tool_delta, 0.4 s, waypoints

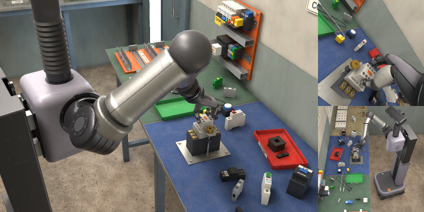R 153 660 912, 0 100 1, 95 0 33, 33, tips 11 16 104, 21 62 105, 5 62 105, -8 36 47. Base. Camera 792, 0 55 83, 100 0 0

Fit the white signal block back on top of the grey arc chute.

R499498521500500500485t505543480i497476492m499477491r500500500 B500500500
